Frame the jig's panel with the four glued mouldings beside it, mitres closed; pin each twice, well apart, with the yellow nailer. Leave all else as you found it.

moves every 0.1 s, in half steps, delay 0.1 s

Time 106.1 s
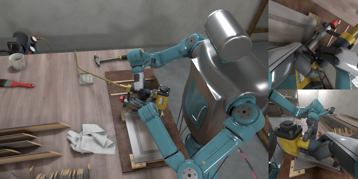C545 R534713451554582481463503407000t513544622i519552623m505552622e552713531 L540709449531499595503400498045t516492624i521431624m504431623e569706348

R500478500 L502480498i500499500m500499500
R503474492 L505472492t500499500m500498500
R503470480 L505468480t500502500i500496500m500496500
R510474451 L512474451t500504500i500488501m500487501
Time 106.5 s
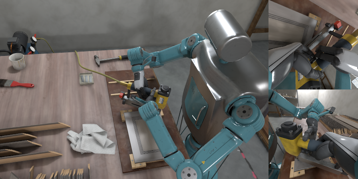C545 R534710451553583481463503407000t514544622i519552623m505551622e550712530 L540706448531500595503400499051t516494624i521428624m504428624e568704347

R518482421 L519484423t500501500i500485501m500485501
R521488403e476508420 L523492405t499498500i500487500m500485501
R523488401500500502500 L523494401t499496500i500496500m500496500
R523490403 L523496403i500501500m500501500
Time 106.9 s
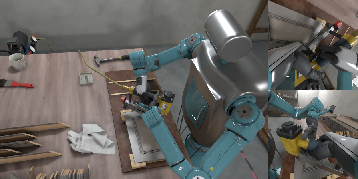C545 R537707436553583482463503407000t514544622i519552623m505551621e544712518 L543702434531500595503400499067t516495624i521414625m504413625e574702336

R523492403 L523498403
R523492403500502500500 L523498403t500499500
R523492403e472472442 L523498403
R520494417e467462462 L520502417
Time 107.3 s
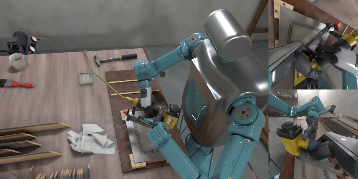C545 R541707416553583482462504408000t514544622i519552623m505551621e540711501 L547701413531500595503400499063t515492624i521414625m504414625e588697323

R513500435e480474467 L517506435
R507506460498500502500e498494476 L511512461
R503512482e505504492 L505518482
R500514498t507523489i501483491e506508504 L500520496
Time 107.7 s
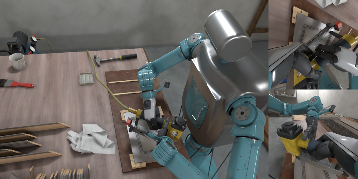C545 R544708402552583482461504408000t514544622i519552623m505551621e536706494 L550703399531500595503400499063t515492624i521414625m504414625e598693316

R496510502e504506506 L498520502
R496506502e502504506 L498522502
R500506502e502504504 L498526502
Re502502502 L498520502
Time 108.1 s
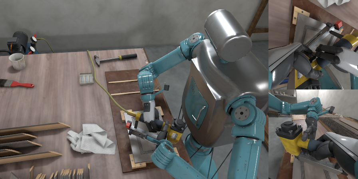C545 R543711401552584481461503408000t514544622i520552622m505551621e537708494 L550707398531500595503400499063t515492624i521414625m504414625e599694317

R502498500 L500510500t500497500
Lt501494500
Lt501492500
R502496500 Lt501491501
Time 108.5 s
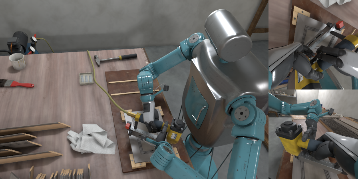C545 R543712401552584481461503408000t514544622i520552622m505551621e538708495 L550709398531500595503400499068t515497624i521414625m504414625e599695317

Lt501490501
R502496500 Lt501489501
Lt500488500
Lt500488500
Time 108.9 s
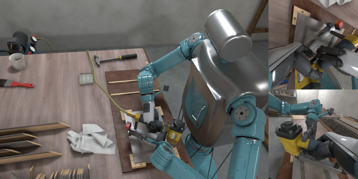C545 R543712401552583481461503408000t514544622i520552622m505551621e538708495 L550709398531500595503400499067t515496624i521414625m504414625e599695317

Lt500487500
hold
Lt500492500i500501500m500501500
Lt500497500i500507500m500506500
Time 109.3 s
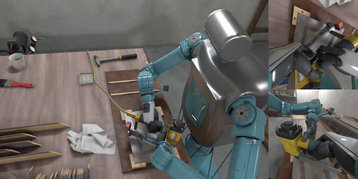C545 R543712401552583481461503408000t514544622i520552622m505551621e538708495 L550709398531500595503400499066t515495624i521414625m504414625e599695317

R502496500 L500504500t500499500i500512500m500512500
Lt500499500i500512500m500512500
R502498500 L500504500t500493500i500501500m500499500
Lt501480500i500504499m500498500
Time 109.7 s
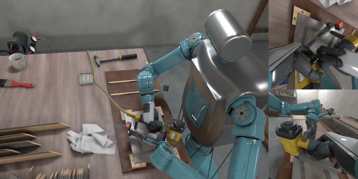C545 R543712401552583481461503408000t514544622i520552622m505551621e538708495 L550709398531500595503400499059t515498624i521425625m504424625e599695317

Lt502466497i500510498m500501499
Lt503460494i500517496m500508498
hold
Lt502460491i500516495m500509498
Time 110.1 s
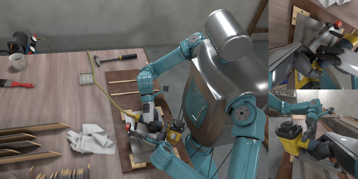C545 R543713402552583481461503408000t514544622i520552622m505551621e538709495 L550709399531499595503400498049t515492624i521431624m504425624e599695317

Li499514496
Lt502461491
hold
Lt502464492i500510497
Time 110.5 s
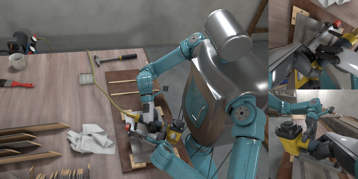C545 R543713402552583481461503408000t514544622i520552622m505551621e538709495 L550708399531499595503400498040t515489624i520435623m504433622e599695317

Lt502466493i500509498m500500501
L502512496t502470494i500507498m500498501
Lt501472495i500505498m500498501
Lt501475496i500504498m500498500
Lt501476497i500504499
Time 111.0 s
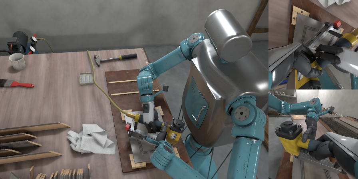C545 R543713402552583481461503408000t514544622i520552622m505551621e538709495 L550709399531499595503400498042t516490624i521434624m504432623e599695317

L502506496t500487499i500503499
R504490498 L502500496t500499500i500501500m500501500
R502486500 L500490498t500499500i500501500m500501500
R502480500 L500480498t501500500i500501500m500499500
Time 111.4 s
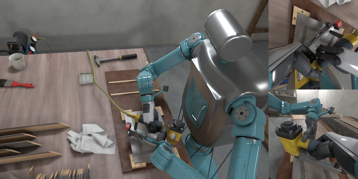C545 R543712401552583481461503408000t514544622i520552622m505551621e538709495 L550709398531500595503400499047t515492624i521431624m504430624e599695317

R500476496 L498472496t500499500i499500500
R497466488 L497464488t500501500i500499500m500498500
R492470477 L490470475t500505499i500489500m500489500
R485486461500498500500 L485486461t500503500i501485500m500485501
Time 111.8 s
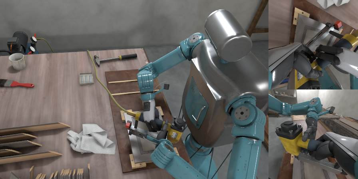C545 R543708400552583481461503408000t514544622i520552622m505551621e536706492 L549704397531500595503400499051t515493624i520428625m504427624e598693316

R485504463 L485504461t500499500i500484500m500485501
R491512479 L494516477t500496501i500493501m500494501
R496514496 L498522496t500496500i500500501m500501500
R498512502 L500520504i500503500
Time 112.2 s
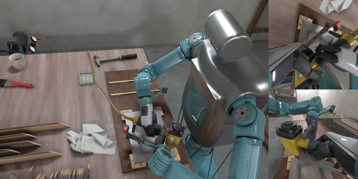C545 R540709394552583482462504408000t514544622i520552622m505551621e536704487 L547703390531500595503400499068t515495624i521411625m504412625e599691315

R498508502 L498522502
R498504502 L498526500
R498502502 L498522502
R500500500 Lt500497500
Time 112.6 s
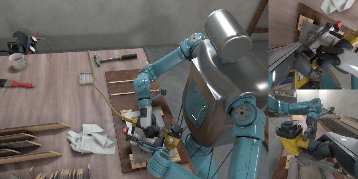C545 R540711394552583481462503408000t514544622i520552622m505551621e536706488 L546708391531500595503400499065t515494624i521415625m504415625e599693316

hold
Lt500492501
Lt500491501
Lt500490501
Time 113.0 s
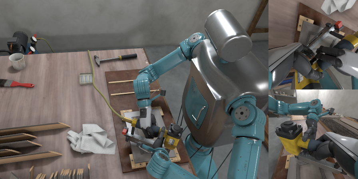C545 R540712394552583481462503408000t514544622i520552622m505551621e537706488 L546709391531500595503400499067t515497624i521415625m504415625e599694316

Lt500490500
Lt500495500i500501500m500501500
L502504500t500498500i500507500m500507500
R500496500 Lt500499500i500512500m500512500
R500496500500498502500 Lt500499500i500512500m500512500
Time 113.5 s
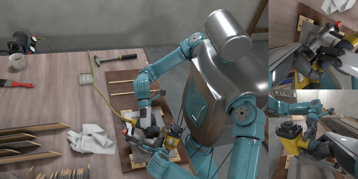C545 R540712394552583481462503408000t514544622i520552622m505551621e537706488 L546709391531500595503400499064t515498624i521418625m504418625e599694316

Lt500491501i500501500m500498500
L502502500t501478499i500503499m500497499
Lt502465497i500510498m500501499
Lt502460494i499516496m500507498
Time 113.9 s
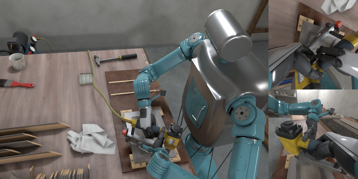C545 R540712394552583482462503408000t514544622i520552622m505551621e537706488 L546709391531500595503400499056t515495624i521425625m504422625e599694316

hold
Lt503460490i499516495m500510498
Li500515496
hold
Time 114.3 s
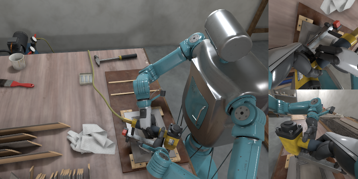C545 R540713394552583482462503408000t514544622i520552622m505551621e537706488 L546708391531499595503400498041t515489624i520433623m504432623e599693316

L502512496
Lt502465492i500511497m500501500
Lt502468493i500508498m501500500
Lt501472495i500506499m500498501
Lt501476496i500503499m500498501
Lt500479497i500502499m500497501
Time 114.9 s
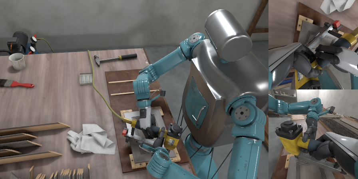C545 R540713394552583481462503408000t514544622i520552622m505551621e537706488 L546708391531499595503400498041t516489624i521434624m504432623e599693316

Lt501480497i500502499
Lt501477497i500505499m500500499
Lt502468494i499511497m500504498
Lt502461492i499516496m500506498
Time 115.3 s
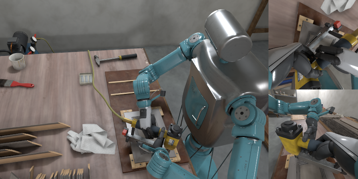C545 R540713394552583482462503408000t514544622i520552622m505551621e537706488 L546709391531500595503400499046t516491624i521431624m504429624e599694316

R500492500 Lt503460491
hold
Lt503463492i500510497m500501500
Lt502465492i500509497
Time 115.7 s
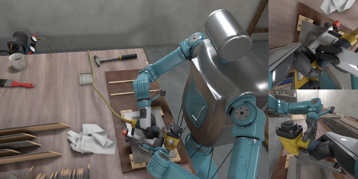C545 R540713394552583481462503408000t514544622i520552622m505551621e537706488 L546708391531499595503400498040t516489624i520435624m504434622e599693316

Lt502469494i500506498m500499501
L500508496t501483498i500504499
R502488498 L500502496t500498500i500501500m500501500
R502484498 L502492498t500501500i500501500m500500499
R500478500 L502482500i500500499m500500499
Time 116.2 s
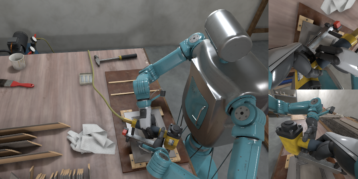C545 R540713394552583481462503408000t514544622i520552622m505551621e537706488 L546709391531500595503400499044t515492624i521433624m504432624e599693316

R496476500 L498474500t500498500i500500499m500499499
R488470499 L488468497t501500500i500500499m500499500
R468470494 L469470492t500504500i500489501m500489501
R439478486 L439478486t500505500i500484501m500484501
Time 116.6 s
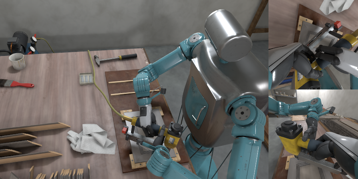C545 R539708394552583482462503408000t514544622i520552622m505551621e535704487 L545704391531500595503400499049t515493624i521429624m504429623e597692316

R417490480 L419488482t500502500i500483501m500483501
R409494480 L411496480t500498500i500492500m500491501
R419494482 L419502482t500495500i500499500m500499501
R435498485 L435506485500500500500i500503500
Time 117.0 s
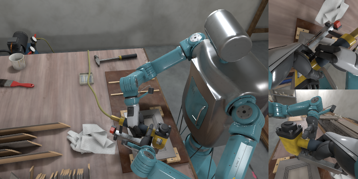C545 R523707391552583482462504408000t514544622i520552622m505551621e532697482 L529701387531500595503400499070t515496624i521412625m504412625e584692322

R455504489e489470487 L457512491m500503500
R476510494e490482501 L478516496
R492512499e496494506 L494520500
R498510502e500502504 L500520500
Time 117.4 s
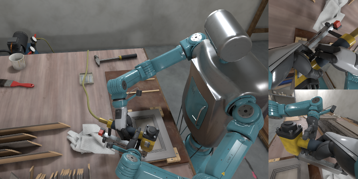C545 R513709388552583482462503408000t514544622i520552622m505551621e530691479 L519703385532499595503400498063t516492624i521415625m504414625e576691327

R498508502500498500500e502502502 L500520502
R498506502e500502500 L498524502
R498502502500498500500 L498522502
R500500500 L500514500
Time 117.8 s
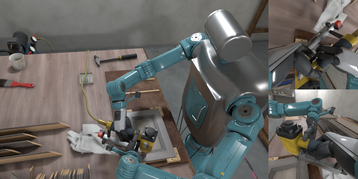C545 R512711389552583482462503407000t514544622i520552622m505551621e530692480 L519708385531499595503400499064t515493624i521415625m504415625e576693328

Lt500496500
Lt499494500
Lt499493501
Lt499491501
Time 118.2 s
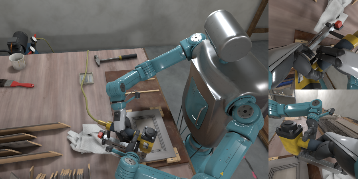C545 R512712389552583482463503407000t514544622i520552622m505551621e530692480 L518709386531500595503400499067t515497624i521415625m504415625e576694328

Lt500496501i500504500m500504500
Lt500499500i500509500m500509500
L502504500i500512500m500512500
Lt500497500i501500500m500499500
Lt500486500i500502499m500498499
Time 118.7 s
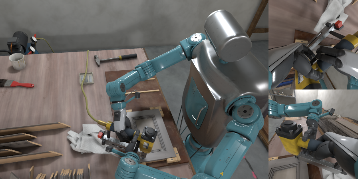C545 R512712389552583482463503407000t514544622i520552622m505551621e530692480 L519709386531500595503400499060t515499624i521424625m504424625e576694328

Lt501473499i500508498m500501499
Lt502460495i499519496m500509498
hold
Lt503461491i500517496m500511498
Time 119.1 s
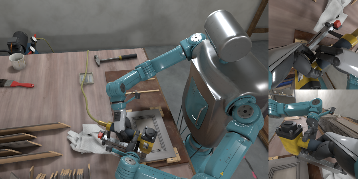C545 R512713389552583482463503407000t514544622i520552622m505551621e530692480 L519708386531499595503400498047t515490625i521431624m504426624e576694328

Lt503462491i500516496m500509499
hold
Lm500503499
R502492498 Lt502466492i500511497
Lt501470494i500509498m501500500
Lt501475495i500506498m500498500
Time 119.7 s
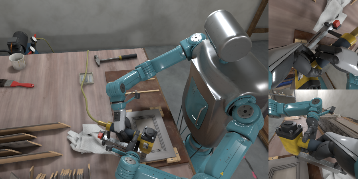C545 R512713389552583482462503407000t514544622i520552622m505551621e530693480 L519708386531499595503400498039t516488625i521434624m504433623e576694328

Lt500479497i500504499m500498501
Lt500481497i500502499m500498500
L500510498t500479497i500504499
R500492500 Lt501473496i499508498m500502500
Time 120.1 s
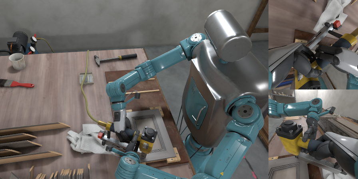C545 R512713389552583482462503407000t514544622i520552622m505551621e530693480 L519709386531499595503400498045t515490624i521431624m504430624e576694328

Lt502467494i499513497m500504499
Lt502462491i499516495m500506498
Li500514496
Lt502465492i500511496m500502499
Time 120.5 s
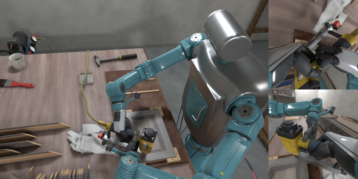C545 R512713389552583482462503407000t514544622i520552622m505551621e530693480 L518708386531499595503400498040t515489624i520434624m504433623e576694328

Lt502468493i500509497
Lt501471495i500507498m500499501
Lt501474496i500506499m500499501
Lt501480497i500504499
R502488498 L502504498t500492499i500502499m500501499
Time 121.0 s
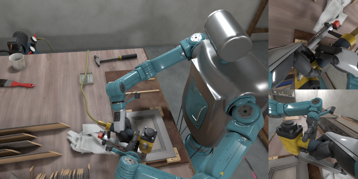C545 R512713389552583482462503407000t514544622i520552622m505551621e530693480 L518708386531499595503400498042t515489624i521433624m504432624e576694328

R502486500 L502496498t500499500i500501500m500501499
R500480500 L502486498t500499500i500501500m500500499
R500478502 L500478500t501498500i500500499m500499500
R494472506 L496468504t500499500i500500499m500499500
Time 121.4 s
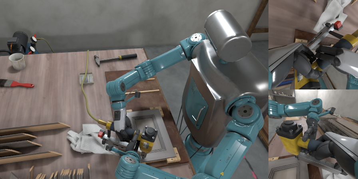C545 R512711389552583482463503407000t514544622i520552622m505551621e530692479 L519707386531500595503400499048t515493624i521430625m504430623e576693328

R487466513 L487464511t501502500i500495500m500495500
R474478522 L476476522t501505500i500487501m500487501
R466496530 L466492530t500503500i500485501m500485501
R472510522500498500500 L474510522t500499500i500486500m500486500
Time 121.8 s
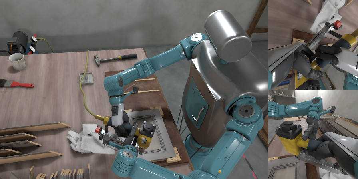C545 R509707392552584482463503407000t514544622i520552622m505551621e528689480 L515702389531500595503400499060t516495624i521421625m504420624e573691330

R489514509t506523489i500484493 L489520509t500496500i500495500m500495500
R500514500 L500522500i500501500m500501500
R500510500 L502520500
R498506502 L500524502
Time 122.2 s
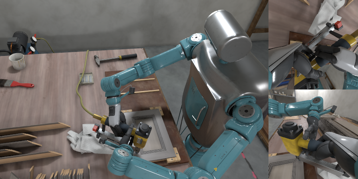C545 R506710394552584482463503407000t513544622i517553623m505551621e528690482 L512705391531500595503400499065t516493624i521413625m504413625e570692333

R500506500 L500526500
R500504500 L500518500
hold
R502500500 Lt499495500
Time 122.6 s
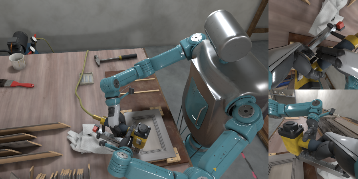C545 R506712394552583482463503407000t513544622i517553623m505551621e529691481 L512709391531500595503400499066t516496624i521414625m504414625e570693333

hold
Lt499493500
hold
Lt500492501
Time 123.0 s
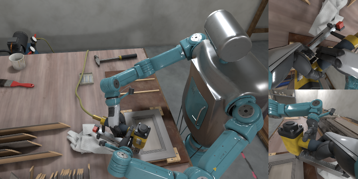C545 R506712394552583482463503407000t513544622i517553623m505551621e529691482 L512709391531500595503400499066t515495624i521414625m504414625e570693334

L502502498t500492501
Lt500496500i500506500m500505500
Lt500499500i500511500m500510500
Li500512500m500512500
Rt506522489 Lt500496500i501500500m500499500
Lt500484500i500503500m500498500
